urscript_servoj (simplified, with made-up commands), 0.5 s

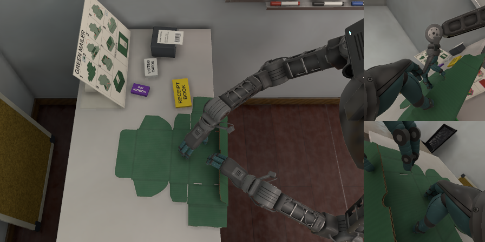R joints 42 12 -43 86 34 -72 5, 607 4 797, 1 0 -100, 78 63 1, 81, tips 16 -1 125, 21 96 125, 4 94 125, -12 99 121. L joints 0 16 -10 124 42 -48 -22, 524 95 862, 48 -38 -79, -62 49 -61, 64, tips 16 -8 124, 21 -87 125, 4 -87 125, -12 -87 122. Torso joints 247. Base. Camera 662 544 2147, 0 -44 -90, -100 0 0
right: servoj([0.7386, 0.2121, -0.7576, 1.4997, 0.5942, -1.2564, 0.0896])
right: rq_move(40)
right: set_thumb([0.016, -0.001, 0.125])
right: set_index([0.021, 0.096, 0.125])
right: set_middle([0.004, 0.094, 0.125])
right: set_ring([-0.012, 0.099, 0.121])
left: servoj([-0.0068, 0.2777, -0.1803, 2.1588, 0.7409, -0.8365, -0.3758])
left: rq_move(86)
left: set_thumb([0.016, -0.008, 0.124])
left: set_index([0.021, -0.087, 0.125])
left: set_middle([0.004, -0.087, 0.125])
left: set_ring([-0.012, -0.087, 0.122])
set_torso([0.247])
set_base([0.000, 0.000, 0.0000])

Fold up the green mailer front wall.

right: servoj([0.7070, 0.2313, -0.7637, 1.5251, 0.5969, -1.2402, 0.0780])
right: rq_move(34)
right: set_thumb([0.016, -0.002, 0.125])
right: set_index([0.021, 0.097, 0.125])
right: set_middle([0.004, 0.096, 0.125])
right: set_ring([-0.012, 0.098, 0.121])
left: servoj([-0.0216, 0.3646, -0.1066, 2.2559, 0.8527, -0.9172, -0.3531])
left: rq_move(117)
left: set_thumb([0.015, -0.009, 0.124])
left: set_index([0.021, -0.084, 0.125])
left: set_middle([0.004, -0.085, 0.125])
left: set_ring([-0.012, -0.084, 0.122])
set_base([0.000, 0.000, 0.0001])
